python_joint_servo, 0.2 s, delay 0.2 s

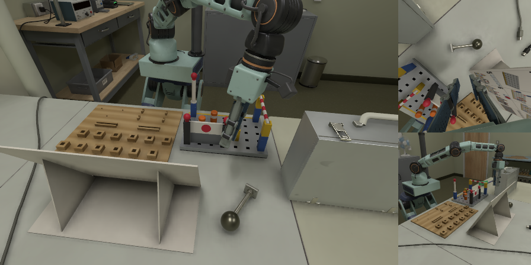R joints -32 61 31 38 -37 89 -24, 564 402 200, 9 -16 -98, 96 -26 14, 31. Torso joints 279. Base. Camera 975 420 533, -76 -18 -63, -26 97 3
arm.servo_j([-0.552, 1.065, 0.542, 0.662, -0.649, 1.559, -0.411])
arm.gripper.move(0.031)
torso.move(0.279)
base.move(0.000, 0.000, 0.000)

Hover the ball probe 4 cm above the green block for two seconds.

arm.servo_j([-0.625, 1.126, 0.506, 0.605, -0.772, 1.570, -0.769])
arm.gripper.move(0.028)
